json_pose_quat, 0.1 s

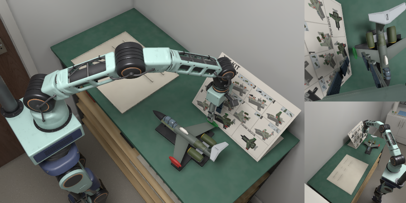R 595 -360 154, 5 -3 -100, -99 -15 -4, 50. Base. Camera -74 -754 1203, 38 47 -80, 78 -62 0
{"arm": {"position": [0.595, -0.360, 0.154], "rotation": [0.005, -0.759, 0.651, -0.029], "gripper": 0.050}, "base": [0.000, 0.000, 0.000]}

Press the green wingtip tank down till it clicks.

{"arm": {"position": [0.576, -0.353, 0.202], "rotation": [0.002, -0.759, 0.651, -0.007], "gripper": 0.070}}
